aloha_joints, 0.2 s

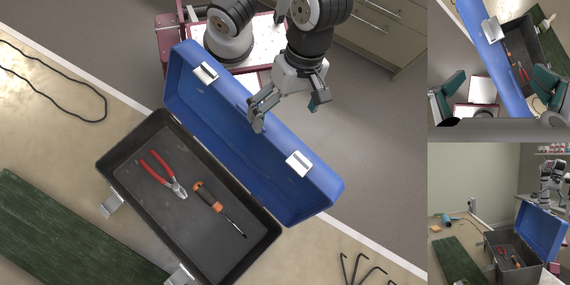R joints -43 -13 -28 98 -19 73 -173, 596 13 1424, 38 -12 -92, 14 -97 19, 120. Torso joints 506. Camera 792 -175 2097, -24 6 -97, 18 98 2
[-0.754, -0.218, -0.484, 1.717, -0.331, 1.275, -3.019, 1.00, 0.506]

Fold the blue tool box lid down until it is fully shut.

[-0.856, -0.203, -0.619, 1.796, -0.340, 1.193, -3.032, 1.00, 0.506]
